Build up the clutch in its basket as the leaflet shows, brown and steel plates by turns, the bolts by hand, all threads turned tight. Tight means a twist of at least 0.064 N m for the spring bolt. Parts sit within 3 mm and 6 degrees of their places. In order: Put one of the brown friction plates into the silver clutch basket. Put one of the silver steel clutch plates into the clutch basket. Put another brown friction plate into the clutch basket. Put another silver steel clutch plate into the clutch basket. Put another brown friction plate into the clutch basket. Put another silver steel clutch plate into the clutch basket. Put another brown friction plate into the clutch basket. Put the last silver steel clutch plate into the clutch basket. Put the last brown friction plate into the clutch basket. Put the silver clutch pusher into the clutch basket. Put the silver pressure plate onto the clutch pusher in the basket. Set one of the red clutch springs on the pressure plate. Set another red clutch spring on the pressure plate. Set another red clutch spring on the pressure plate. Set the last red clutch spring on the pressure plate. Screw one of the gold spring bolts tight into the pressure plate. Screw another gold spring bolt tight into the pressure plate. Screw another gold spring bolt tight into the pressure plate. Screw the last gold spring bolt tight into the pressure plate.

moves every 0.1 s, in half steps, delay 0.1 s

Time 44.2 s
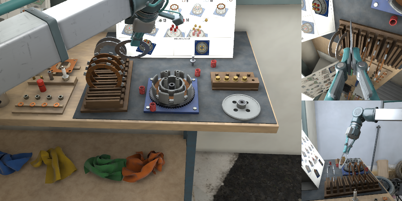C541 R486604435471585545504548412001e483556394

R587520428549496502500
R581524429550498500500
R573528433549498499500
R567530436549498499500
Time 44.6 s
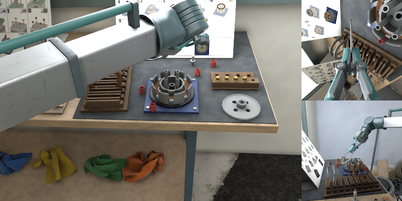C541 R500607423469568566505571430001e496566373

R556534441547498498500
R548536446547500498500
R537536452548500496500
R528534461548502496500
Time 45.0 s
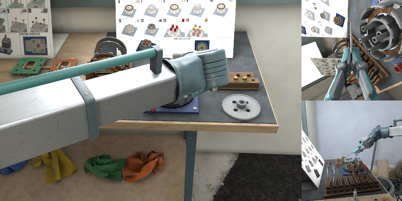C541 R509613413469548582506587452001e505580356

R520534470541502496500
R514532478533502498500
R508522488
hold
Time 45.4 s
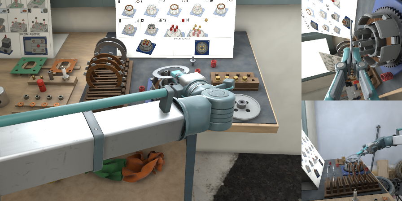C541 R513618408471528591508596473001e507595346

hold
R498500499
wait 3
R500506500502500501500
R502514501
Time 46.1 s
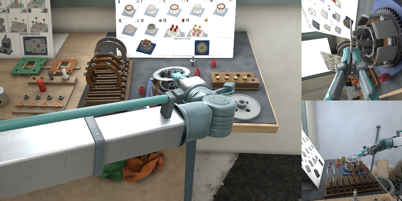C541 R513619408471527592508596475001e508598345

R502520501
R502520501
R500518500
R500518500
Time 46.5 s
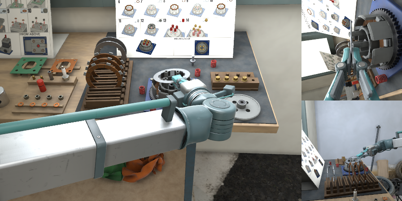C541 R513622408471526592507597475001e508601345

R500516500
R500514500501500498510
R500508500501500498507
hold
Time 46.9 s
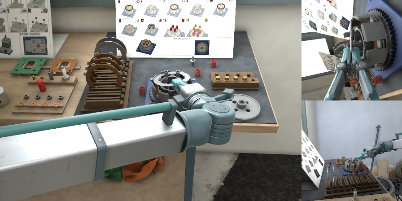C541 R513624408471526592507597475001e508603345

hold
hold
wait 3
R504498486
R509494472
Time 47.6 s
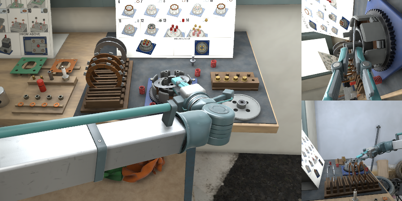C541 R513625408471525592508597476013e508604345

R513492458
R514488457
R512482465
R509478472
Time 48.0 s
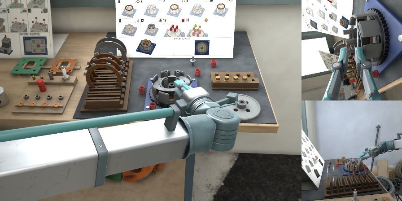C541 R515624403471526592508597476013e509603340

R504482483
hold
hold
hold
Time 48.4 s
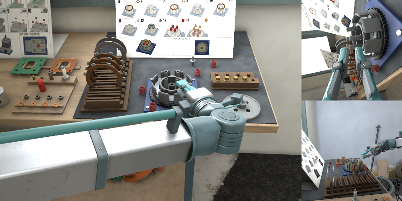C541 R516621399471526592508597476013e510600337

R492492497501504506520
R481486497503508509500
R455482499506516516500
R427482504508520520500
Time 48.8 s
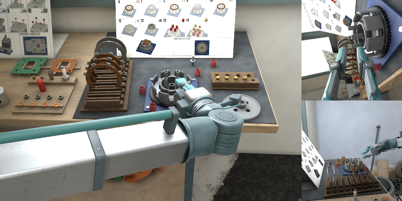C541 R514619399473524593504597476025e508600337

R403486512511524524500
R387488518509524526500
R380490521511524524500
R378492524511522524500
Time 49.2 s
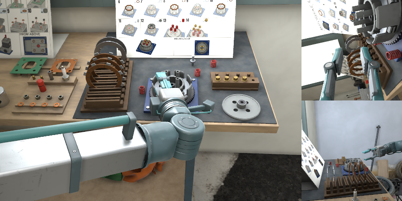C541 R499617401482516597489598482033e490601335

R379492527512520525500
R382494529514520526500
R386494534516522527500
R393496537516522527500
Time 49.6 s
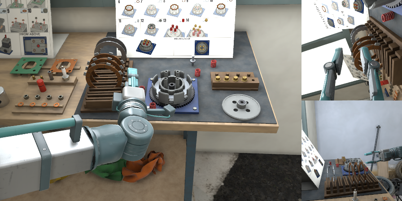C541 R479616406493507600473596491033e466603336

R414496539512516522500
R437500537
R465500527504504505500
hold
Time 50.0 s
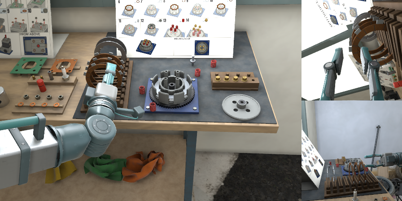C541 R465615412501500600462592500033e447605340

hold
hold
hold
R501500513
R501500524
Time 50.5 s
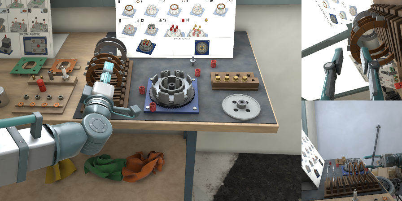C541 R464615413502500600462592501033e445605341

R501500532
R499500526
R499500519
R498500513
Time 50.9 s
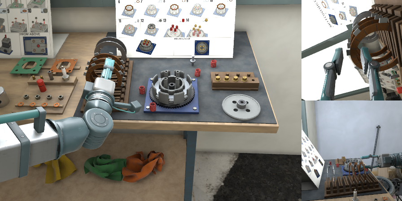C541 R464615417502500600462592501033e446606345

hold
hold
hold
R502500501499500502467
hold
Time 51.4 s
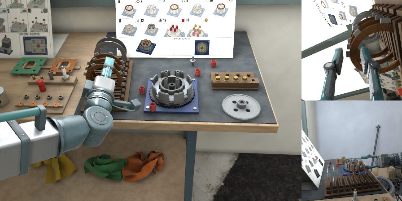C541 R463615419502500600462592501033e446606346

hold
hold
hold
hold
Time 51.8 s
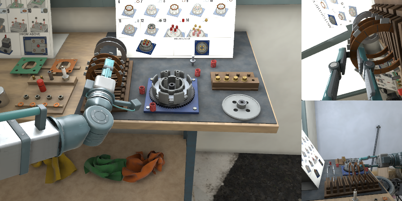C541 R464615419502500600461592501020e446605347

hold
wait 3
R500474500
R500448500498500499500
R501436498491500496500
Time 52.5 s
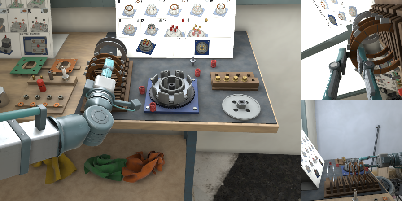C541 R464615419502500600461592501019e446605347

R502442497482500495500
R508460496470498494500
R512476496460498492500
R519486496453498491500
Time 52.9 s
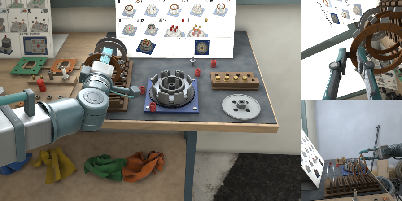C541 R464605419501509600463593492019e446593346

R524492497451498491500
R531496497451498491500
R536500500451496491500
R544502503451496491500
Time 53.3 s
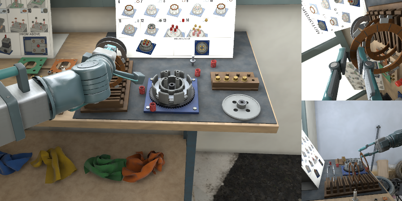C541 R467603418501535594468589467019e449579348

R549504506451496491500
R555508508448496492500
R560510511448494492500
R565514514450494493500
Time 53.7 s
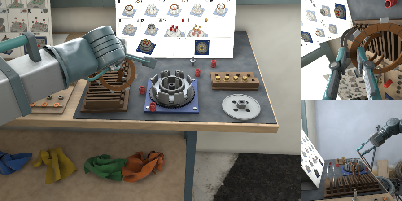C541 R475604419501560580473578443019e456568356

R567516518450492493500
R569518522450492496500
R573520524448492494500
R574522526450492496500
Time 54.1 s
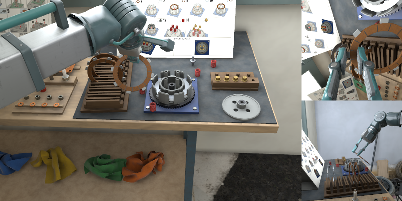C541 R486606422501580560479559422019e467561370

R573524527450490496500
R570528528449490497500
R568530528449490497500
R562530527451490498500
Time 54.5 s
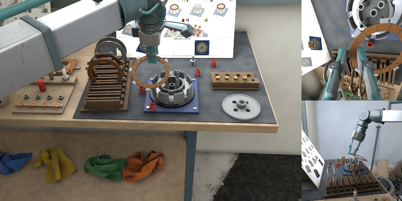C541 R498610426500594535485534407019e480558388

R557530523452490499500
R547534519460492499500
R538536516468494501500
R524528511481496499500
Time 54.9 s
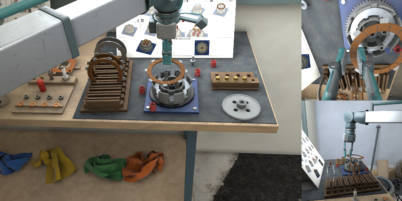C541 R508615430500600508490508401019e491559407

hold
hold
hold
R499514502
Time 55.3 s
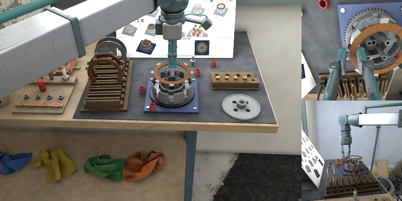C541 R511619431500600500492500400019e494562413

R499526502498502499500
R499536502497502501500
R500536500496502499500
R500528500
